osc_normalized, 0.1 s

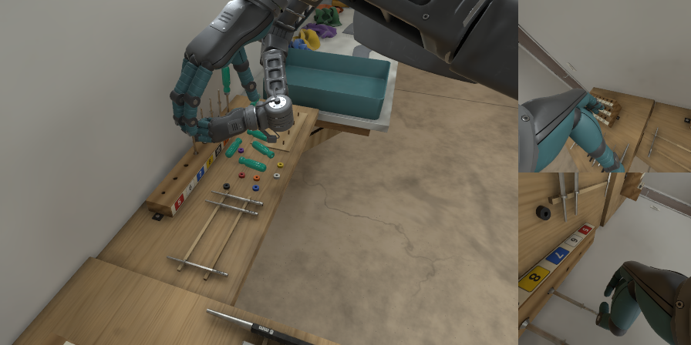R 378 -358 150, 30 -93 -22, 95 30 0, 4, tips 17 33 107, 18 61 108, 7 43 74, -10 40 66. L 514 -7 422, 0 0 -100, -100 0 0, 96, tips 15 12 123, 21 -106 124, 4 -106 125, -13 -107 122. Base. Camera 733 369 667, -46 -60 -65, -79 61 0

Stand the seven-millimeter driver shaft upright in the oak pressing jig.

[0.009, 0.114, -0.025, 0.228, 0.075, 0.045, 0.92, 0.000, 0.000, 0.000, 0.000, 0.000, 0.000, 0.000, 0.000, 0.000, 0.000, 0.000, 0.000, 0.000, 0.000, 0.000, 0.000, 0.000, 0.000, -1.00, 0.000, 0.000, 0.000, 0.000, 0.000, 0.000, 0.000, 0.000, 0.000, 0.000, 0.000, 0.000, 0.000, 0.000, 0.000]
